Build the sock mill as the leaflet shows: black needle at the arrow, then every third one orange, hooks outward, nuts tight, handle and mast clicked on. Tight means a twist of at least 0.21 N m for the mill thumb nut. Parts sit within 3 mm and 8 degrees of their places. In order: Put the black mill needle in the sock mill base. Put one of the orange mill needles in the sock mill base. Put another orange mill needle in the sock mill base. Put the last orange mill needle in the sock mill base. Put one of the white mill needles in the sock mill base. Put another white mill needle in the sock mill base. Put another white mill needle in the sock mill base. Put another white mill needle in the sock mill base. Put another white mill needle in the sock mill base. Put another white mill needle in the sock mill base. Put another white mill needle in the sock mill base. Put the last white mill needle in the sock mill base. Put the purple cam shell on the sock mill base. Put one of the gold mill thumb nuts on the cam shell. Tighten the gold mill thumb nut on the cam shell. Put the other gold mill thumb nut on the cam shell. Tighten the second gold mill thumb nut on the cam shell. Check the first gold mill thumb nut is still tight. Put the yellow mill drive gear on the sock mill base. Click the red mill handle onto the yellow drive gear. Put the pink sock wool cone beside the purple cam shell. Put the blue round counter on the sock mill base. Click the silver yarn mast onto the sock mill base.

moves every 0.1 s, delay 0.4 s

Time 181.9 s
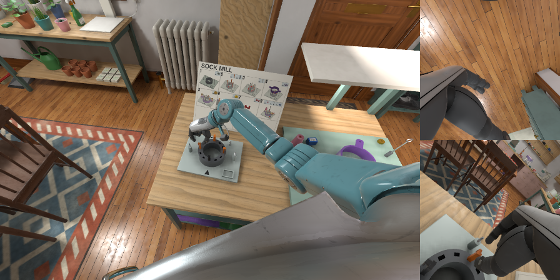C554 R490652363496600500403496523016t515525625i515569626m506543574e556597303 L439696133516524404518404479096t515512623i521394624m504394625e446591162 E479554

R557488480500513499500
R558491480499515499500
R558493481499517499500
R558495481499519500500e538497457
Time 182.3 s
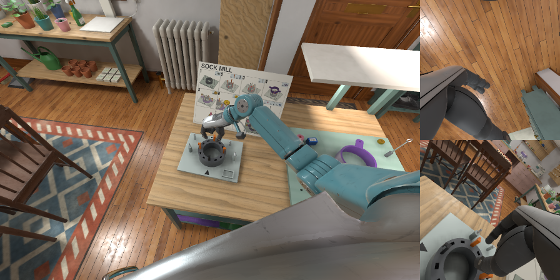C554 R506642358496600500405496530016t515525625i515569626m506543574e569600297 L439696133516524404518404479096t515512623i521394624m504394625e446591162 E479554

R559496480500520500500e532495454
R559498480499520499500e528492453
R559500480499520498500e522490454
R558503480499520499500e516491453
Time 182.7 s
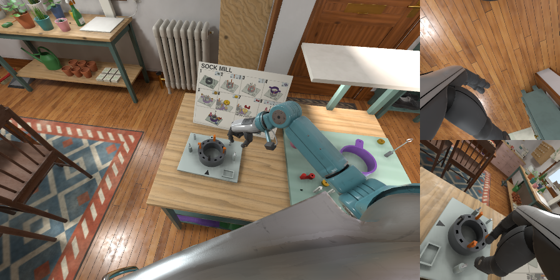C554 R530638350497600501414497551016t515525625i515569626m506543574e590601282 L439696133515524404518404478096t515512623i521394624m504394625e445591162 E479554

R558505480500520499500
R559506480500520499500
R558507481499521499500
R558510481499521499500
